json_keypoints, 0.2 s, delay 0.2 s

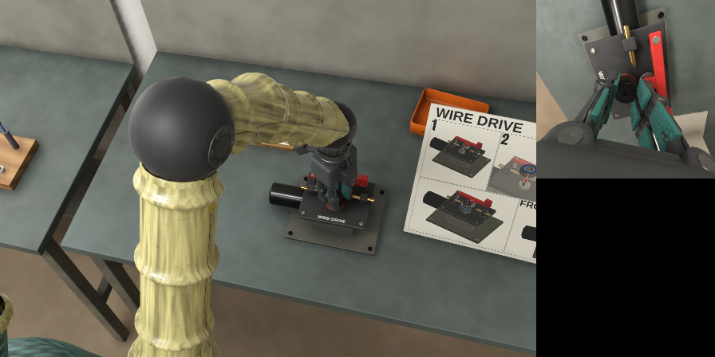R 502 -543 966, 0 -2 -100, 61 -79 1, 27. Base. Camera -187 -439 2084, 56 2 -83, -10 -99 -10
{"arm": {"points": [502.4, -540.7, 1086.5, 487.8, -524.0, 966.3, 516.3, -561.1, 966.7]}, "base": [0.0, 0.0, 0.000]}

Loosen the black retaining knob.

{"arm": {"points": [501.4, -542.6, 1087.2, 491.4, -542.2, 967.2, 511.5, -543.2, 967.2]}}
